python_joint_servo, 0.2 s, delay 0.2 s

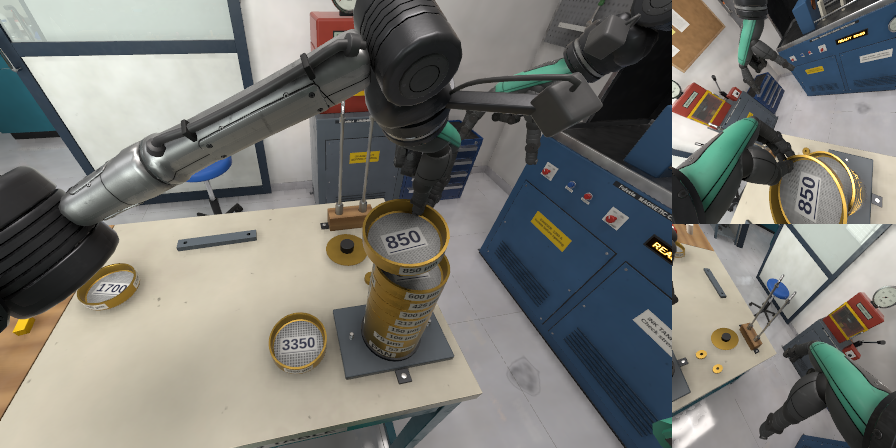R joints 57 62 -16 96 80 -92 -10, 514 -367 1108, -1 -1 -100, 87 48 -1, 96, tips 15 -12 123, 24 105 124, 6 106 125, -10 40 66, -21 39 60. L joints 88 2 -66 100 58 -89 44, 396 -185 1094, 0 -1 -100, -70 71 0, 0, tips 15 -40 124, 24 -52 125, 7 -53 125, -10 -42 56, -22 -42 51. Torso joints 262. Base. Camera 132 -17 1321, 72 -15 -68, -18 -98 2
right.servo_j([0.986, 1.090, -0.286, 1.675, 1.404, -1.601, -0.177])
right.gripper.move(0.096)
right.move_thumb(0.015, -0.012, 0.123)
right.move_index(0.024, 0.105, 0.124)
right.move_middle(0.006, 0.106, 0.125)
right.move_ring(-0.010, 0.040, 0.066)
right.move_little(-0.021, 0.039, 0.060)
left.servo_j([1.540, 0.027, -1.148, 1.740, 1.016, -1.552, 0.776])
left.gripper.move(0.000)
left.move_thumb(0.015, -0.040, 0.124)
left.move_index(0.024, -0.052, 0.125)
left.move_middle(0.007, -0.053, 0.125)
left.move_ring(-0.010, -0.042, 0.056)
left.move_little(-0.022, -0.042, 0.051)
torso.move(0.262)
base.move(0.000, 0.000, 0.000)

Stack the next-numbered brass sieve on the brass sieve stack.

right.servo_j([0.984, 1.091, -0.285, 1.675, 1.405, -1.600, -0.178])
right.move_middle(0.005, 0.106, 0.125)
right.move_ring(-0.010, 0.041, 0.066)
right.move_little(-0.021, 0.038, 0.061)
left.servo_j([1.597, -0.016, -1.224, 1.676, 1.040, -1.475, 0.819])
left.move_thumb(0.018, -0.058, 0.117)
left.move_index(0.022, -0.045, 0.122)
left.move_middle(0.006, -0.045, 0.121)
left.move_ring(-0.011, -0.042, 0.056)
left.move_little(-0.022, -0.042, 0.050)
